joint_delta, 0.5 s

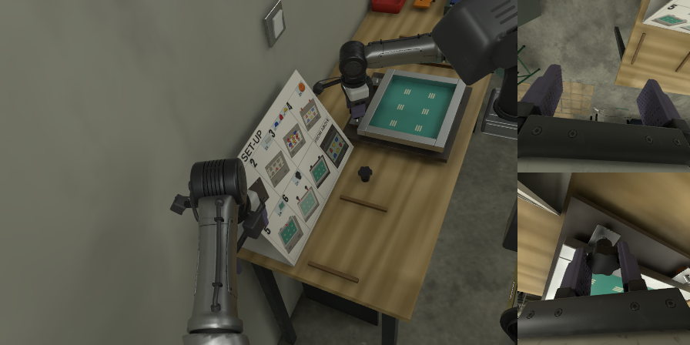R joints 65 60 -70 82 79 -86 -18, 551 -460 94, 0 0 -100, 62 -79 -1, 35. L joints 101 36 -83 98 101 -102 64, 521 160 341, 0 0 -100, 0 -100 0, 94. Torso joints 318. Base. Camera 169 467 1041, 43 -49 -75, -87 -46 -20

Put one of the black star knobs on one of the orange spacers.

R489496498493495512498491 L500500500499500500500500 B500500500
